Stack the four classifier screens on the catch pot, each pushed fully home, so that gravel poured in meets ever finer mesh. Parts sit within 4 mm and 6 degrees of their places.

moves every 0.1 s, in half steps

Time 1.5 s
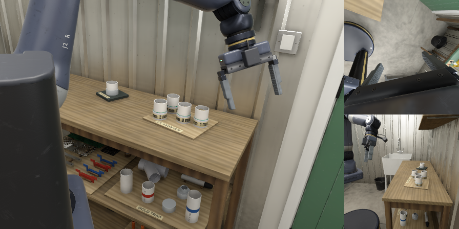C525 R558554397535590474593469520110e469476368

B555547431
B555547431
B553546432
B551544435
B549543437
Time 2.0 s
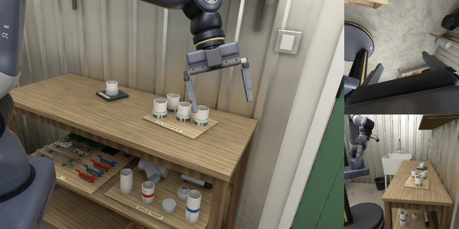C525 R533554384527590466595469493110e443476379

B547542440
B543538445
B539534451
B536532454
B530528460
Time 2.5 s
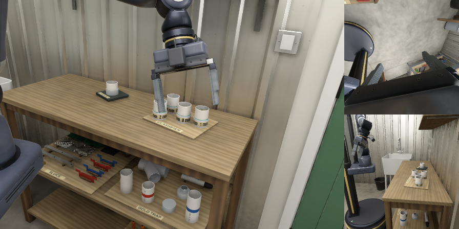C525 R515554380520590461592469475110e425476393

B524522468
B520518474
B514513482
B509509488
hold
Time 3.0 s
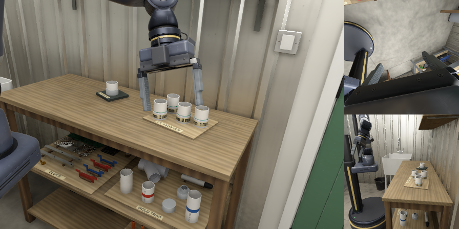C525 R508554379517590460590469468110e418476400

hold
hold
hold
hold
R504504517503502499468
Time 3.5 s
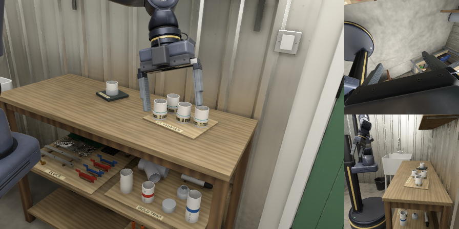C525 R508554379517590460589469468110e418476400

R509510536505506498500
R516518556510510496500
R521524574515512495500
R526526589518514494500
R528530600518516492500
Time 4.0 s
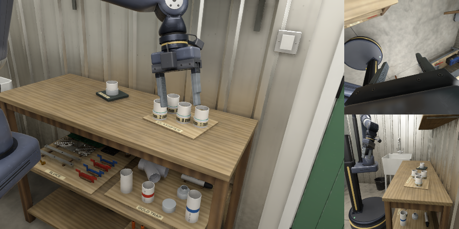C525 R513560395516593468585470456078e423479404

R529532603518516492500
R530532604520516493500
R530530604521518491500
R530530604521518491500
R529530603518516492500
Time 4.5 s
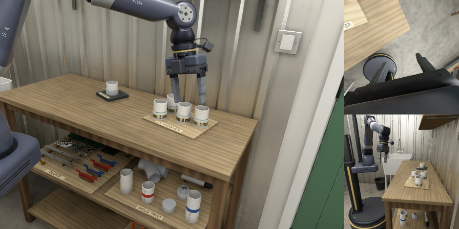C525 R522569426519597484573475436078e433485412

R529532601518516492500
R529530601521516491500
R531530602521516491500
R531532602521516491500
R530534604521516491500
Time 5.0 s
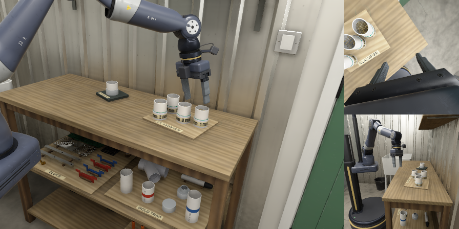C525 R530578455524597498560483422078e441494423

R530536599520516493500
R531538597520518493500
R530542595519518491500
R528544594519516491500
R525542580518514492500
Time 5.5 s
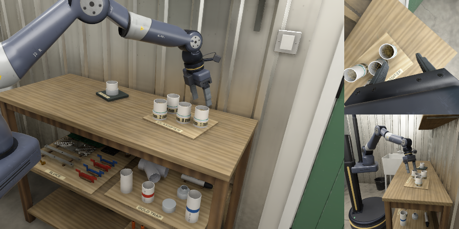C525 R538590481531595510546494411078e449508434

R521536563516512494500
R515526547511508494500
R508518532508506497500
R505508515
hold
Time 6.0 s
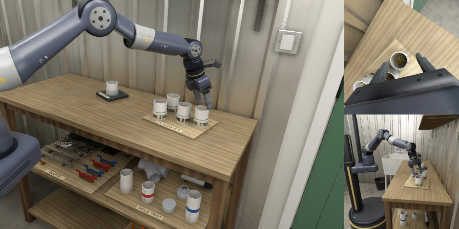C525 R541596491534593515540500408078e452516440

hold
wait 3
R497498497
R495496496
hold
hold
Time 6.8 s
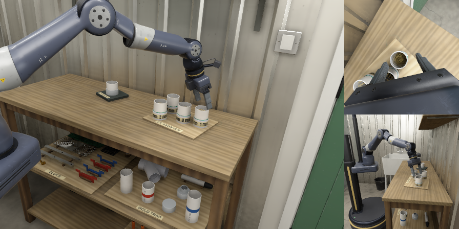C525 R541595490534593515540500409078e451516439

hold
R500516506
R499536513501500498500
R501550513
R505552513
R506546511
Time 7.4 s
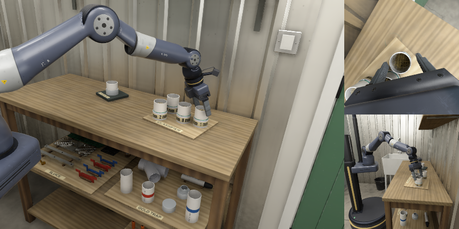C525 R541605493535593515540500409078e454522442

R504530506
R500512500
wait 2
R498498499
hold
R500498500
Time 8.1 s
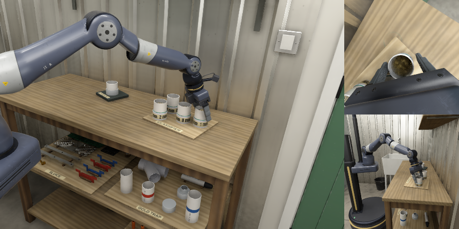C525 R542610494535592515540500409078e455525443

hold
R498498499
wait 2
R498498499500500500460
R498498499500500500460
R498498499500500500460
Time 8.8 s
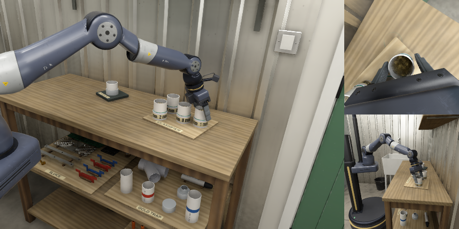C525 R542610494535592515540500409067e455526443

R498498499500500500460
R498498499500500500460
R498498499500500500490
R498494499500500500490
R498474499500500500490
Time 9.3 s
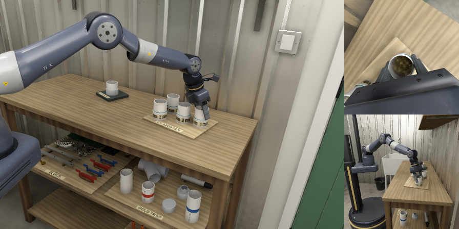C525 R542609494535593515540500409055e455526443

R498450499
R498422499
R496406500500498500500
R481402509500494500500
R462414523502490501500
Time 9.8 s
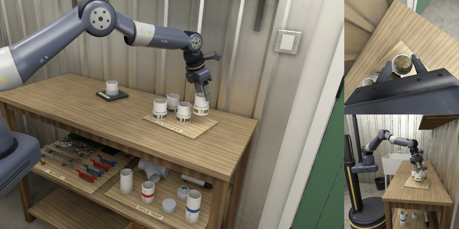C525 R540587496534592517543500410055e451517441

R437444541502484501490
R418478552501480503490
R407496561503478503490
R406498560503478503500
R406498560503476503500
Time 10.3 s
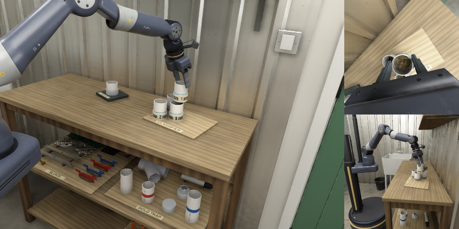C525 R517583511528593525560503420054e440505444

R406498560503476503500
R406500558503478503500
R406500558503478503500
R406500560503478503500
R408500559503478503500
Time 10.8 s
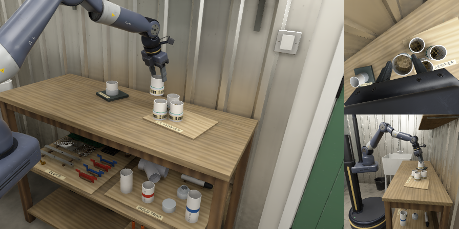C525 R491583528519593532575507434054e429499449

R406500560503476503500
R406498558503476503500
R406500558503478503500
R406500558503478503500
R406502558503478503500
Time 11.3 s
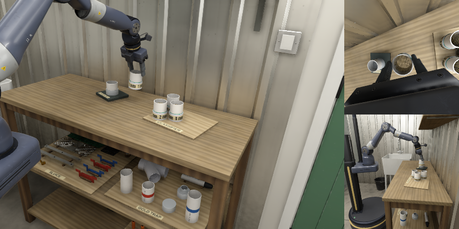C525 R468584543510592537586510451054e419498455

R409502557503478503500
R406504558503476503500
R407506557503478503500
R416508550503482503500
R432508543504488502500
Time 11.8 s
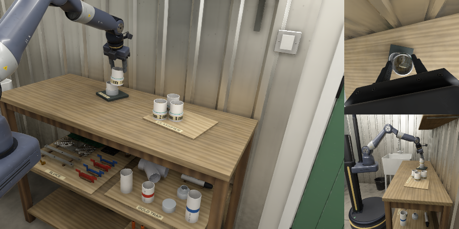C525 R441586559500592540594513470054e412501462

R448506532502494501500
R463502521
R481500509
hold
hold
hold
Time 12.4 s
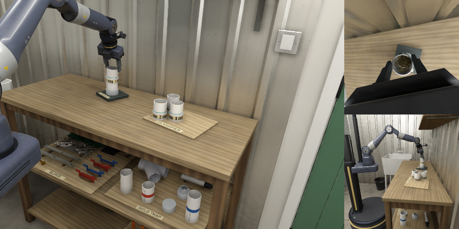C525 R436587563501591541595512471054e408503465

R494502500498500499500
R492506499495500496500
R491508501495500496500
R494508500495500496500
R494508500495500496500
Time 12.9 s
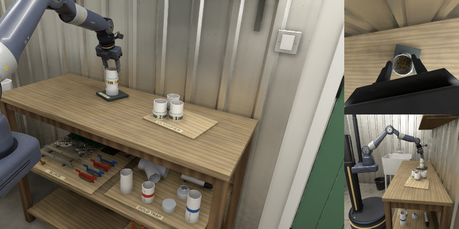C525 R434589564507593537596504471054e406504467

R496510500493500495500
R496510500494500498500
R496510498496500498500
R496508498
R499510497
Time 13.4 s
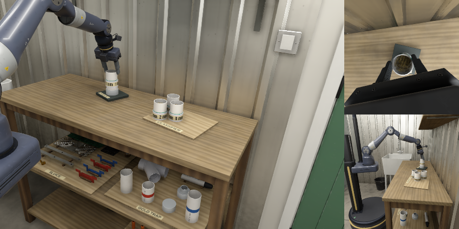C525 R434591565511593534596500471054e405506469

R499510497
R499510497
R499510497
R499512497
R497510497
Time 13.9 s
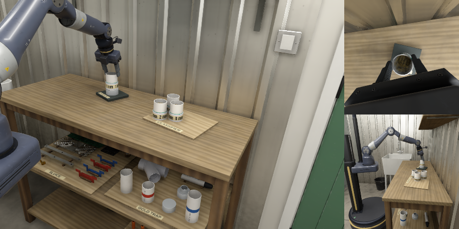C525 R434594565510594534596500471054e405507470

R497512497
R497516497499500502500
R497522497
R497526497
R498500499500500500500
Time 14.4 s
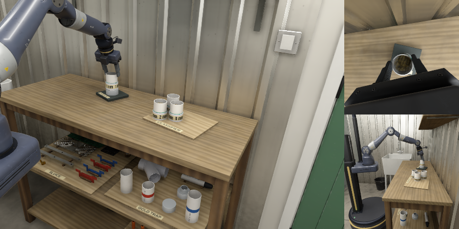C525 R434594565510593535596501470054e406507470

R499500497
hold
R499500497499500502500
hold
hold
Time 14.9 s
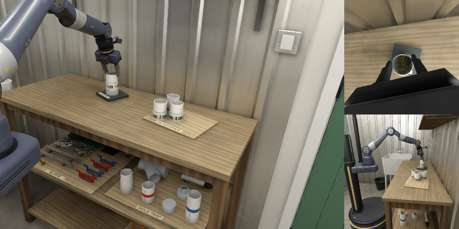C525 R434594565510593534596501470054e406507470

R497500497499500502523
hold
hold
hold
hold
hold
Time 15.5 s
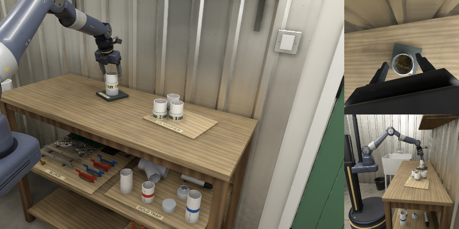C525 R434594565509594534596501470077e406507470

hold
hold
R500492496
R498472490
R500452480
R509434467500504500500
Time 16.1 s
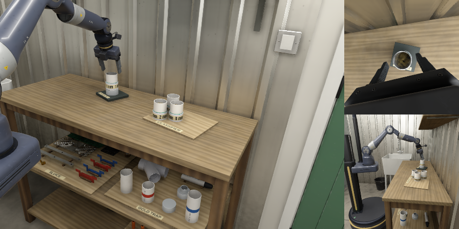C525 R434587562509594534595501470077e405503467

R524434452500508500500
R547456435500516500500
R563482427498520499500
R573498424498522499500
R575506423500522500500
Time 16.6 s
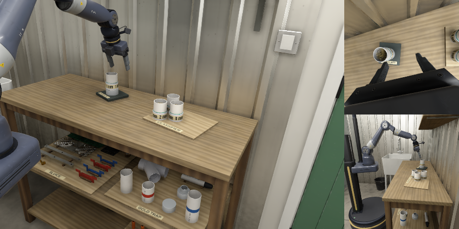C525 R449580544515594532589501455077e408493455

R574514427500522500500
R576518426498522499500
R575522429498522499500
R576524428500522500500
R575526429500522500500
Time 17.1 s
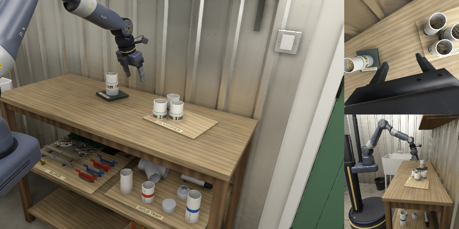C525 R470586525521594528578501438077e415490448

R574526431498522499500
R575528429498522499500
R572526430500522500500
R565524438500520500500
R555522447498518499500
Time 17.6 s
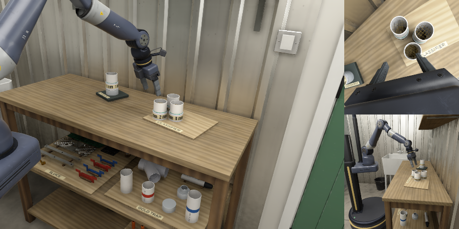C525 R489594507525594522564501423077e425492443

R541516459499514497500
R529508471501508498500
R515504485500504500500
hold
hold
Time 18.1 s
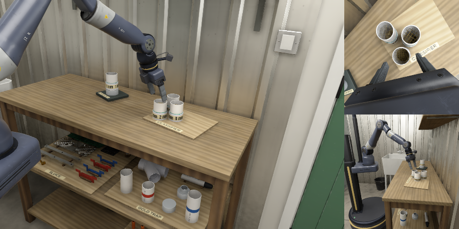C525 R495596503527594521560500420077e428493442

R503516503501502498500
R510536508501504498500
R513550510500506500500
R513552510501508498500
R512546507
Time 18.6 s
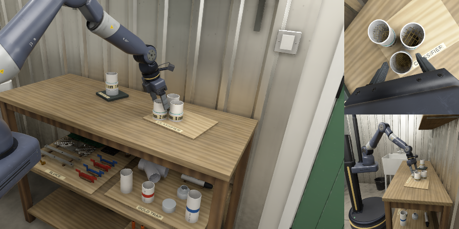C525 R498606505529594520556500417077e432500446

R507530505
R504514502500500500500
hold
hold
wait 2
R498498499500500500460
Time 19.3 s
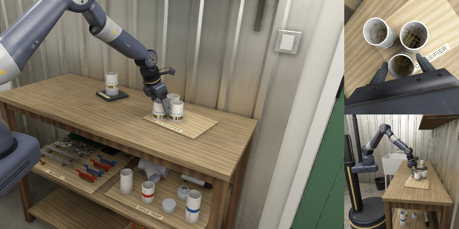C525 R499610506529594520556500417077e434503448

R498498499500500500460
R499498497500500500460
R499498497500500500460
R500498500500500500460
R500498500500500500490
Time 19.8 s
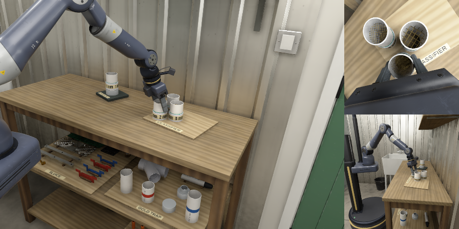C525 R499610506529594519556500417055e434503448

R498498499500500500490
R499498497500500500490
hold
R499496497
R498490499
R498474499
R497456503
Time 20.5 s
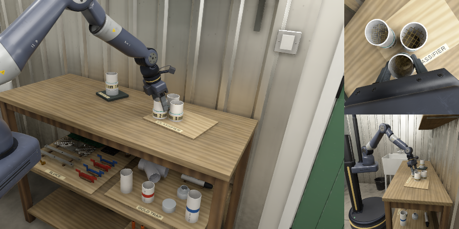C525 R499607506529594519556500417055e433501447

R486434512500498500500
R472420525502496501500
R452430543502488501500
R434446559503478503500
R426458569502474505500
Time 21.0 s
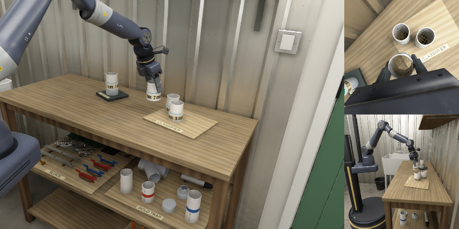C525 R489590515526594523563501423055e425494446

R426462569504474506500
R426464569505474504500
R423462570505472504500
R423462570504472506500
R423464570504474506500
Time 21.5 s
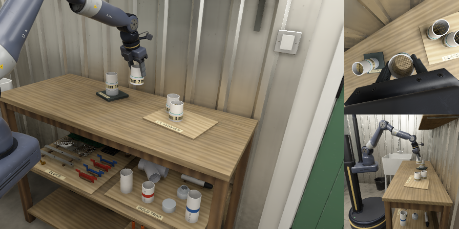C525 R468580534515594531580507441055e417493450

R422470572505474504500
R422474572505474504500
R420482573504474506500
R421490571502474505500
R431498562503478503500
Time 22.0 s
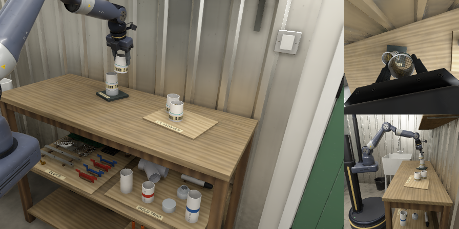C525 R447575554503593536592512462055e411497459

R439500553503482503500
R455502540504490502500
R470504526502496501500
R485502511
R495498502
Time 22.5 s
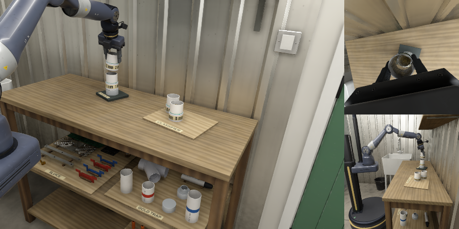C525 R436576564498593537595514471055e408502465

hold
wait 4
R502498496
hold
hold
R501498498
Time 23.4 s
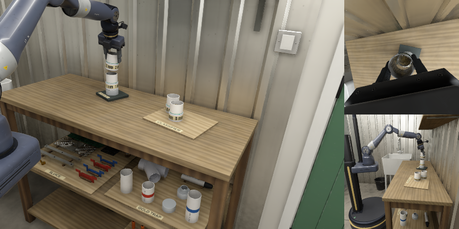C525 R436576564498593537595514470055e408502464

hold
R501502498
R501506498
R501510498
R501510498
R499508497
